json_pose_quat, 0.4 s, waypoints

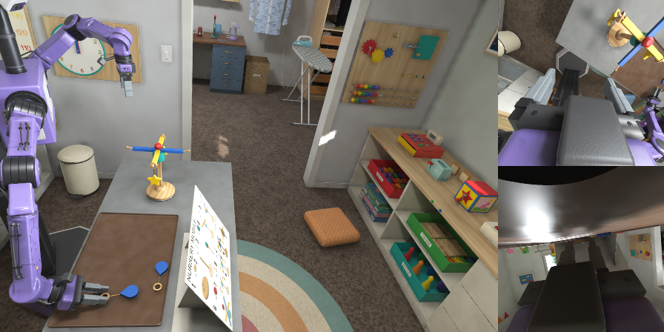R 181 -747 32, 86 -16 -48, 18 98 0, 29. L 418 -52 453, 0 0 -100, 0 -100 0, 94. Base. Camera 230 -1433 992, 45 70 -56, 88 -47 12
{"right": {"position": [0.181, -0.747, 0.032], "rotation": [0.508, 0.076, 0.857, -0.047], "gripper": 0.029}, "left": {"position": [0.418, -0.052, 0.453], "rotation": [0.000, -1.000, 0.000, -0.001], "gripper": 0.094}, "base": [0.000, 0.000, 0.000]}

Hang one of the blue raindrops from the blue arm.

{"right": {"position": [0.181, -0.745, 0.070], "rotation": [0.507, 0.071, 0.858, -0.045], "gripper": 0.000}, "left": {"position": [0.417, -0.052, 0.453], "rotation": [0.000, -1.000, 0.000, 0.000]}}
